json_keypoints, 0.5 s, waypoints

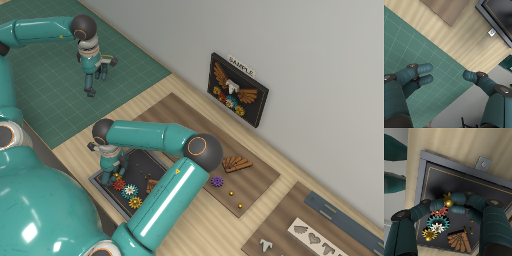R 304 55 27, 0 -1 -100, 94 34 0, 10, tips 0 -15 129, 12 12 130, -12 12 130. L 431 295 169, 0 0 -100, -82 -57 0, 52, tips 0 35 132, 12 -34 133, -12 -34 133. Base. Camera 11 -517 1074, 46 41 -79, 71 -71 4
{"right": {"points": [303.3, 56.0, 147.0, 289.4, 49.8, 26.9, 318.0, 60.2, 27.0], "thumb": [0.0, -15.2, 129.0], "index": [11.5, 12.2, 130.4], "middle": [-11.5, 12.3, 130.5]}, "left": {"points": [431.7, 295.3, 288.5, 402.0, 274.1, 168.7, 460.8, 315.3, 168.4], "thumb": [0.0, 34.8, 132.1], "index": [11.5, -34.2, 133.1], "middle": [-11.5, -34.2, 132.9]}, "base": [0.0, 0.0, 0.000]}

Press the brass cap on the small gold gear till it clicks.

{"right": {"points": [303.8, 56.0, 148.4, 285.4, 48.2, 28.4, 323.0, 61.8, 28.4], "thumb": [0.0, -19.1, 128.9], "index": [11.5, 18.3, 130.4], "middle": [-11.5, 18.4, 130.4]}, "left": {"points": [431.6, 295.3, 288.5, 402.1, 274.1, 168.7, 460.7, 315.2, 168.4], "thumb": [0.0, 34.9, 132.1], "index": [11.5, -33.2, 132.6], "middle": [-11.5, -34.1, 133.0]}, "base": [0.1, -0.1, 0.000]}
